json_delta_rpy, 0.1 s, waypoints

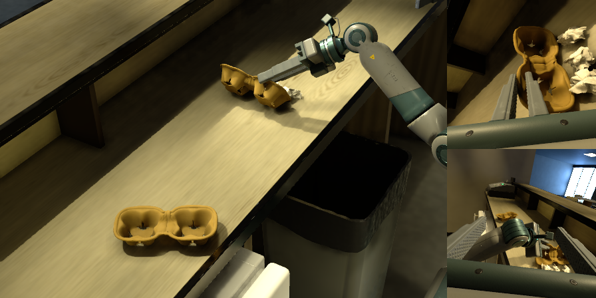R 474 -17 287, 35 93 -7, 94 -35 4, 128. L 718 195 89, 80 36 -48, -8 -73 -68, 16. Camera -46 1496 992, 46 -66 -60, -84 -54 -5

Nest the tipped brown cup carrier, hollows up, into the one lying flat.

{"right": {"position": {"x": 0.2, "y": -0.6, "z": 0.3}, "rotation": {"roll": 0.0, "pitch": -0.1, "yaw": 0.0}}, "left": {"position": {"x": -4.8, "y": 18.3, "z": 22.0}, "rotation": {"roll": -6.2, "pitch": -1.1, "yaw": 3.8}, "grip": 0.08}}
